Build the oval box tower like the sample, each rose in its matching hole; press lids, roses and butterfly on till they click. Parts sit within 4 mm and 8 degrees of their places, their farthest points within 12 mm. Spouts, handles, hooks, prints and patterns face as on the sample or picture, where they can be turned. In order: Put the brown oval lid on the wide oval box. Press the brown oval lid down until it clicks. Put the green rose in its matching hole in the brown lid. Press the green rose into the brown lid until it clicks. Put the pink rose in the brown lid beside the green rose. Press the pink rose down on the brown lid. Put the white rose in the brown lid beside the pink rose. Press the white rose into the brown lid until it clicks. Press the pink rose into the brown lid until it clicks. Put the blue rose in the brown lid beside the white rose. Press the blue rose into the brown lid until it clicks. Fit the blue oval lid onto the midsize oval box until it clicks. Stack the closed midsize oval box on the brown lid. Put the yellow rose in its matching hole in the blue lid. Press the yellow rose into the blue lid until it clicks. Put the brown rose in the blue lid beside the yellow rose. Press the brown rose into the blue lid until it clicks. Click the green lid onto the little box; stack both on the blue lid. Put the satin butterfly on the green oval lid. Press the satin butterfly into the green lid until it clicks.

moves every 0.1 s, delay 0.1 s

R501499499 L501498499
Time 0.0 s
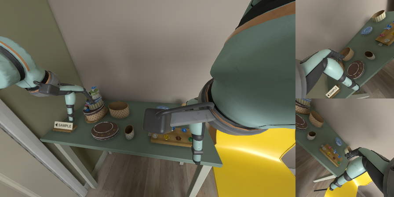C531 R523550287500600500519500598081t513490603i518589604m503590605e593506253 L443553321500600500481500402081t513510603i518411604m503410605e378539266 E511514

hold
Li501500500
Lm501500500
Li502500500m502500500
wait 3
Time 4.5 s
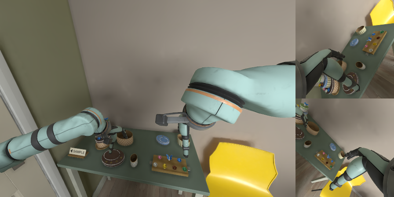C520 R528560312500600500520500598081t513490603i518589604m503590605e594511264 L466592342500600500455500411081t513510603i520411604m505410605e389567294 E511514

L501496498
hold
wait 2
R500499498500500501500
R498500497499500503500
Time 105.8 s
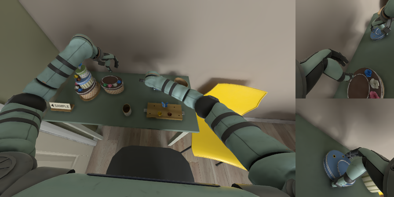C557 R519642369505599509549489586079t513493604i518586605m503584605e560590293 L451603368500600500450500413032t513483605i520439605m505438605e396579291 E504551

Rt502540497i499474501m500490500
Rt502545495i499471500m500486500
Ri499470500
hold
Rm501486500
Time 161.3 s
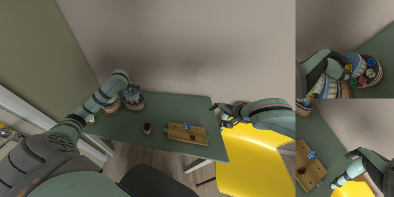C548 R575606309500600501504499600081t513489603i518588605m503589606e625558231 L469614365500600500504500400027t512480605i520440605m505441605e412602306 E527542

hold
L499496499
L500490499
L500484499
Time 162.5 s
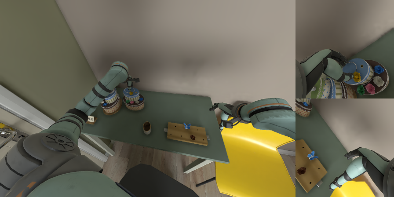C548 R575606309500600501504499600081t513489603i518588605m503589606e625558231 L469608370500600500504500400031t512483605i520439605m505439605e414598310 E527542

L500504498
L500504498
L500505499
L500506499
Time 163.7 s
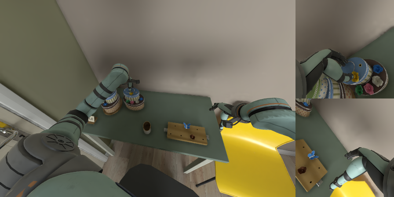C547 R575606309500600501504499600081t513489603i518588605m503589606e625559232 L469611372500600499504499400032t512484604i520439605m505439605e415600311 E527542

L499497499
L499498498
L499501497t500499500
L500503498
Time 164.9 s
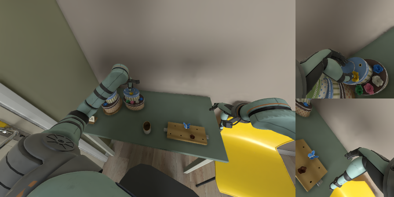C547 R575606310500600501504499600081t513489603i518588605m503589606e625559233 L469611372500600500504499400031t513483604i520439605m505439605e415600311 E527542

L499501500
L500492500
L504485496
L510482489
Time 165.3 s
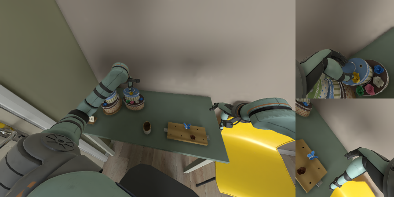C548 R575606309500600501504499600081t513489603i518588605m503589606e625558231 L470609371500600499504499400032t512483605i520439605m505439605e415600310 E527542

L516489484501503500500
L520497482500508500500
L523502481500512500500
L526505480500515500500
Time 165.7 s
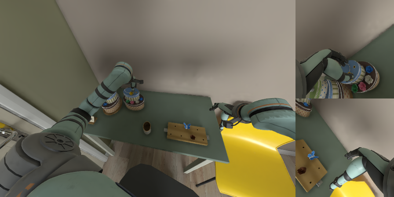C548 R575606309501600501504499600081t513489603i518588605m503589606e625558231 L477606365500600500496500400032t512484605i520439605m505439605e417599312 E527542

L531508475500517500500e513512497
L537510469500517500500e518514496
L541511467500518500500e520513497
L541511467499518500500e521512498
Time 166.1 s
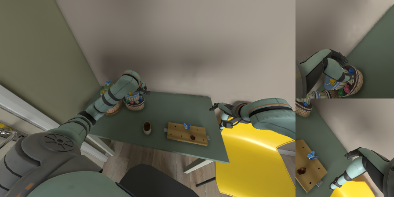C548 R575606309501600501504499600081t513489603i518588605m503589606e626558231 L492611353499600501471501404032t512484605i520439605m505439605e423604311 E527542

L540512467499517499500
L540511467500518499500
L541511467500518500500
L541511467499517500500
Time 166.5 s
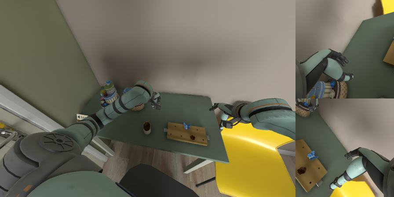C548 R575606309500600501504499600081t513489603i518588605m503589606e625558231 L510616338499600501446500416032t512484605i520439605m505439605e432609310 E527542

L540511468499517499500
L540511468500518499500
L540511467500518499500
L540511467499518500500
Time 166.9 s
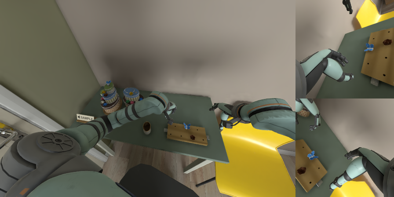C548 R575606309500600501504499600081t513489603i518588605m503589606e625558231 L528622324499600501425500433032t512484605i520439605m505439605e443612309 E527542

L539511468499517500500
L538511470500517499500
L532509475500517499500
L524507480500516499500
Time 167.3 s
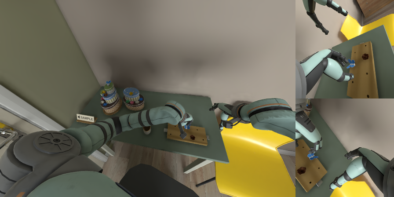C547 R575606309500600501504499600081t513489603i518588605m503589606e625558231 L545627310499600501411500455032t512484605i520439605m505439605e455613307 E527542

L521508483499512499500
L519510484499507500500
L515512487500504500500
L509513492500501499500
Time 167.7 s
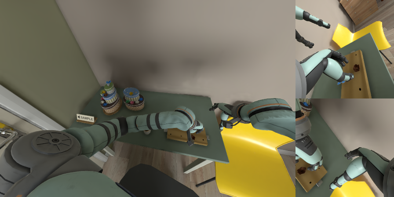C548 R575606309500600501504499600081t513489603i518588605m503589606e625558231 L554632303499600500405499470032t512484605i520439605m505439605e463613306 E527542

L504508496
hold
hold
hold
hold
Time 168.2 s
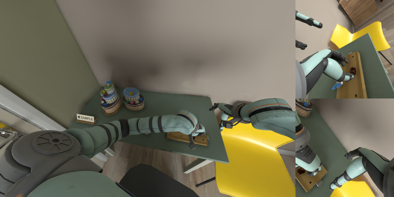C547 R575606309500600501504499600081t513489603i518588605m503589606e625558231 L556635301500600500405500470032t512484605i520439605m505439605e464614304 E527542

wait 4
L498498500
hold
hold
hold
L498505500
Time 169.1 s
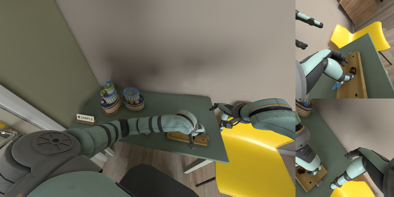C547 R575606309500600501504499600081t513489603i518588605m503589606e625558231 L556635301500600500405500470032t512484605i520439605m505439605e464614304 E527542

L498511500
L499513499
L499511499
L499506499
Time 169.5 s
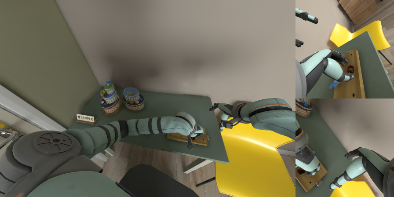C547 R575606309500600501504499600081t513489603i518588605m503589606e625558231 L556639301500600500405500470032t512484605i520439605m505439605e463615303 E527542

hold
hold
Lt500496499i500502500m500502500
Lt500493499i500504500m500504500
Lt500494500
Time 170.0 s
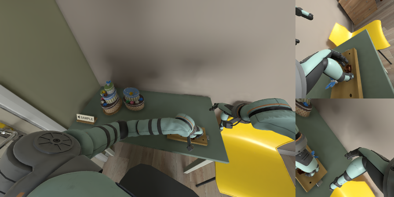C547 R575606309500600501504499600081t513489603i518588605m503589606e625558231 L556641301500600500405500470030t512482604i520440605m505439605e462615303 E527542

Li500504500m500504500
Lt500497500i500504500m500504500
Lt501497499i499501500m500501500
Lt501491497i499503499m500502499
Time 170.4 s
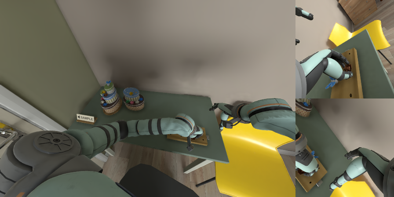C547 R575606309500600501504499600081t513489603i518588605m503589606e625558231 L556641301500600500405500470021t512478605i520444605m505444605e462615303 E527542

Lt502485495i499506498m500505497
Li499507498m500506497
L499498500t501486496i499508498m500507498
hold
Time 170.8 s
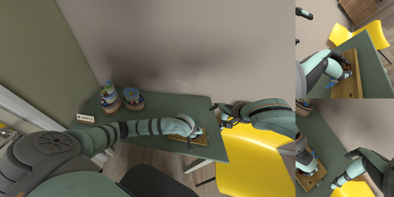C547 R575606309500600501504499600081t513489603i518588605m503589606e625558231 L556641301500600500405500470017t513475603i520444605m505445604e462615303 E527542

hold
Lt500486496i499508498m500507498
L499497499
L499490499
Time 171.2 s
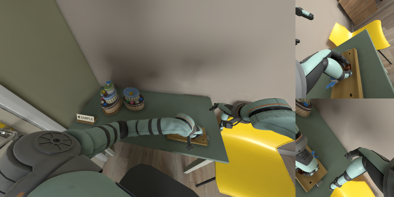C547 R575606309500600501504499600081t513489603i518588605m503589606e625558231 L556641301500600500405500470017t513475604i520445605m505445605e462615303 E527542

L498482500
L493475504500501500500
L487472510500500500500
L481475515500497500500
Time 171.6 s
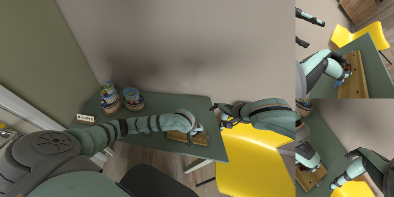C547 R575606309500600501504499600081t513489603i518588605m503589606e625558231 L554633303500600500404500471017t513475604i520445605m505445605e462614305 E527542

L476480519500494500500
L474485520500489500500
L473488521500485500500
L469489525500484501500e480500502
